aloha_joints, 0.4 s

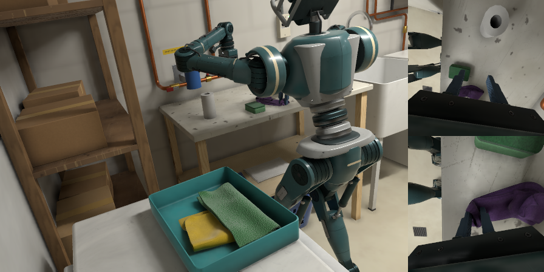R joints 96 33 -105 125 81 -75 -19, 351 -77 894, 10 5 -99, 92 38 11, 20. L joints 104 40 -82 102 104 -103 -26, 436 159 1071, 1 0 -100, 100 0 1, 49. Torso joints 367. Base. Camera -930 816 1390, 87 -31 -38, -38 -91 -14
[1.807, 0.696, -1.436, 1.779, 1.807, -1.806, -0.450, 0.45, 1.672, 0.571, -1.826, 2.183, 1.417, -1.317, -0.327, 0.18, 0.367, 0.000, 0.000, 0.000]

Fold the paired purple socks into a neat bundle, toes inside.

[1.806, 0.694, -1.437, 1.775, 1.807, -1.806, -0.452, 0.45, 1.670, 0.552, -1.846, 2.145, 1.398, -1.294, -0.341, 0.05, 0.367, 0.000, 0.000, 0.000]
